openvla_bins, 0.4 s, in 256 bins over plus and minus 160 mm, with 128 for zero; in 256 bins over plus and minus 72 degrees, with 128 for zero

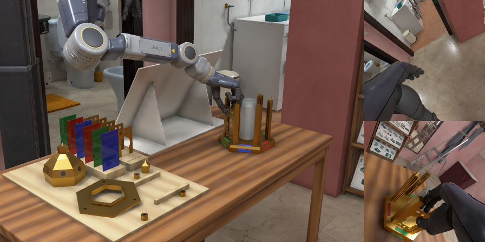R 149 -40 1417, 22 91 36, 92 -31 23, 14, tips 15 33 125, 24 62 125, 6 61 125, -10 41 64, -22 40 59. L -224 -467 2014, -1 94 33, -45 29 -85, 96, tips 15 12 123, 21 -106 124, 4 -106 125, -13 -107 122, -28 -104 102. Base. Camera 553, 1 -94 -33

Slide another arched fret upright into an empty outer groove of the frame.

126 77 110 128 128 128 37 128 128 128 128 128 128 128 128 128 128 127 129 128 128 128 128 128 128 128 128 128 255 128 128 128 128 128 128 128 128 128 128 128 128 128 128 128 128 128 128
